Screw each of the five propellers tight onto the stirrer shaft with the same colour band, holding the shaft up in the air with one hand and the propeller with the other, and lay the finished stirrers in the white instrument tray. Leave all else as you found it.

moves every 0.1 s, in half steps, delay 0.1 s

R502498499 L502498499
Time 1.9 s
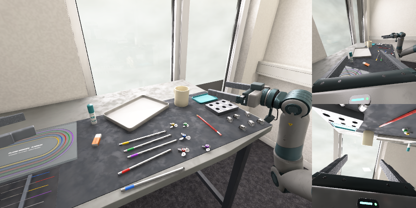C528 R566564408437509577423499437128e629640352 L409559340567510573574490433128e401599230

R502496499 L502496499
R502488499e497492499 L502488499e500490504
R501478497e497480499 L501476497e501478502
R501464497e499468498 L501464497e501466502
R501452497e499456498 L501452497e501454502
R502440499e499444503 L502440499e500444504
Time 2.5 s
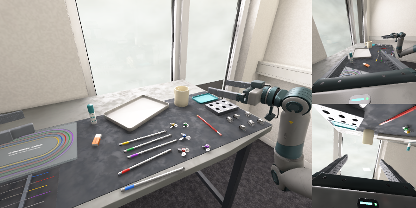C528 R566562408437509577423499437128e629638352 L408556340567510573574490433128e401596230

R502430499e499434510 L502430499e499436507
R502430499e499432510 L504428498e499436507
R502434499e498436505 L504434498e500438504
R501438497e498442501 L502438499e500440504
R501440497e499444498 L501440497e499442503
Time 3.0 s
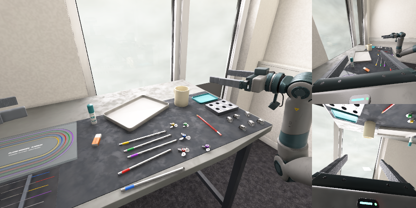C528 R566549409437509577423500437128e629625353 L409544340567510573574490433128e401584231

R501440497e498442501 L501438497e500442504
R502442499e497444499 L501440497e500444504
R502440499e498444501 L502440499e500442504
R502442499e497446499 L502442499e502444504
R502442499e498446496 L502444499e501444502
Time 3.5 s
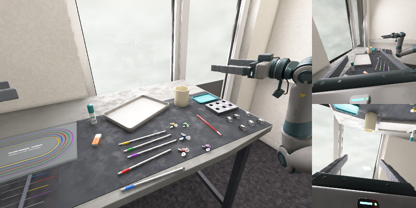C528 R566538408437509577423500437128e629614353 L409533340567510573574490433128e401573231

R501442497e498446496 L501442497e501442502
R503440496e498444496 L501440497e501442502
R503440496e497442499 L501438497e500440504
R502440499e497442499 L502438499e500442504
R502440499e497444499 L504440498e500442504
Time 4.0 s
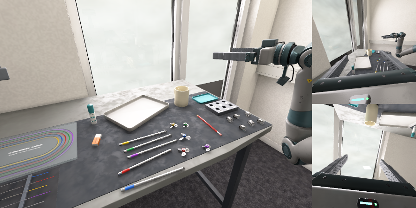C528 R566527408437509577423500437128e629603353 L408521340567510573574490433128e401562230

R502440499e497442499 L504440498e500442504
R502440499e497444499 L504440498e500442504
R501438497e498442501 L501438497e500442504
R501440497e497444499 L501440497e500442504
R502440499e499444498 L501442497e500442504
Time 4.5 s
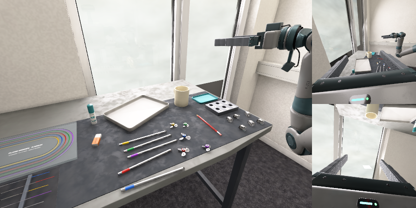C528 R566515408437509577423500437128e629591353 L409510340567510573574490433128e401550230

R504446498e498450492 L502446499e501444502
R504454498e497458486 L502454499e503450501
R501466497e496470489 L502464499e503462501
R501478497
hold
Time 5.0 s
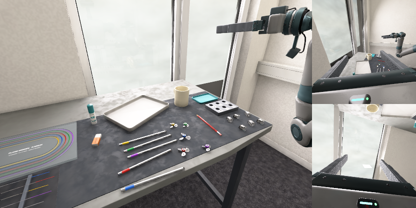C528 R566505408437509577423499437128e629581352 L409500340567510573574490433128e401540230

hold
hold
hold
R482506512491494496500 L517510502
R459518529481488490500 L533530507499500503500
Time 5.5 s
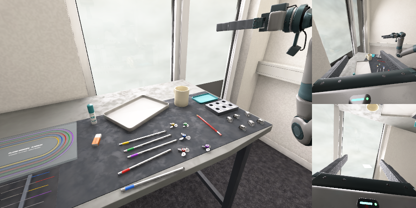C528 R566504408437509577423499437128e629580352 L408499340567510573574490433128e401539230

R435534547468482479500 L557556516497500506500
R424548556459478472500 L574578523495502512500
R426564557454480466500 L592594529491504521500
R435576552452484463500e493412566 L602608533486506528500
R453586544453490460500e509414554 L610614533481510536500
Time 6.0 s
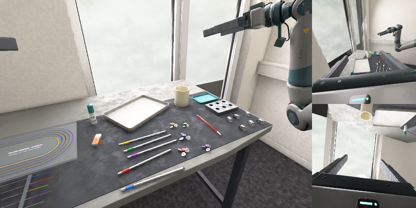C528 R554511417432532566430496429128e628569362 L419510344567515573574492433128e403545229

R470592537457494460460e526418543 L614616533478512539460
R489596529464498463460e541424530 L615616530477514540460
R498598522470502466460e537444518 L614616528477514540460
R505602513474504469460 L613618527477516538460
R506606503479504470460 L612618525476516536460
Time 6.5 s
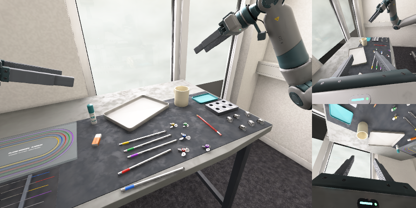C528 R547529425442565549431494428076e632554370 L440533351565541564570501428073e405546234

R505612493483502473478 L610620521475518534472
R501616481489498476500 L609620520476520531500
R495622466493494479500 L608620518476524531500
R486628450495490482500e508554466 L604618515477526529500
R477628430498484488500e510564456 L596614513480524525500
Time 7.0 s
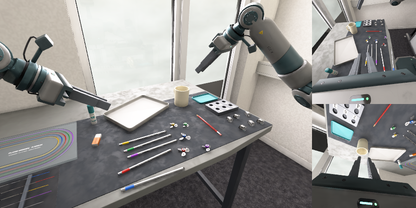C528 R548552424455579542430498428026e635555368 L462557356560565547559503420019e409548247

R468626413500480491500 L585606510484522520500
R461614396503474496500 L572594506488518516500
R456602383502472499500 L557580505491514509500
R456584378502472504500 L543566504
R460568383501474506500 L531552503
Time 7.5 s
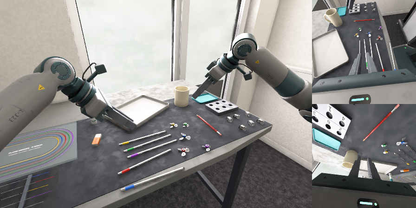C528 R542576408455582536440502420026e638568358 L479578359556577530547501412019e417551260

R466550398499476507500 L520538503500502500500
R475534418499482507500 L512526500
R483518445498488505500 L506516499
R491508471
hold
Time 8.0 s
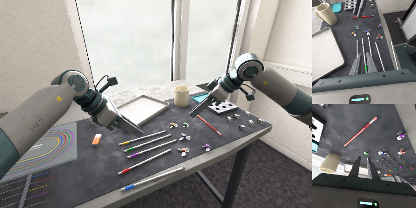C528 R536586389447580529453501412026e642575350 L483586360557577528545500411019e420555262

hold
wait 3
R500496496 L500496496
L500494496
hold
hold
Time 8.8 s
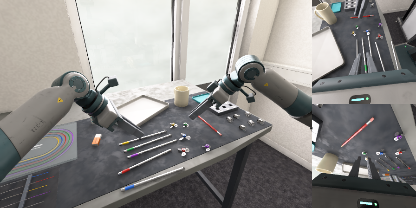C528 R535587388446579528454500411026e642576349 L483587360557577528545500411019e420555262

hold
hold
R487510505 L515516506
R474522510 L531532515
R465534515 L543548520
R464536518502500499500 L545550523
